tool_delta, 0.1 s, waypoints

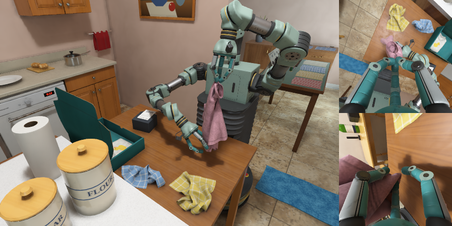R 163 631 759, 65 57 -50, -9 71 70, 33, tips 0 -24 147, 21 12 147, -22 13 147. L 196 279 763, -16 97 -21, -91 -22 -35, 0, tips 0 8 147, 4 -6 148, -6 -5 147. Base. Camera 710, -1 50 87, 100 1 0

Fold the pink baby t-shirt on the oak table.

R493496503500500500478t500511500i490494500m510494500 L499500500500500499547t500468477i465524463m535522464 B500500500
